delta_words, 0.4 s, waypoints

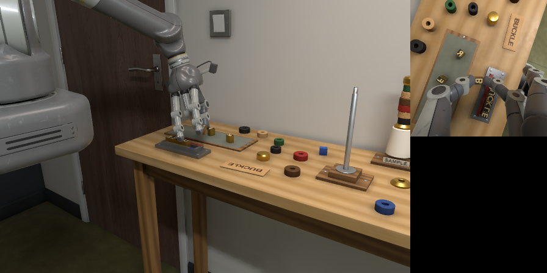R -15 273 917, 33 93 -17, -34 -5 -94, 14, tips 0 -19 175, 30 101 173, 0 18 178, -30 99 175. Camera 348, -1 32 95, 100 2 0

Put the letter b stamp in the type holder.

R left 34 down 6 near 37 cw 18 close 14t500510496i500494503m500483494r500495501
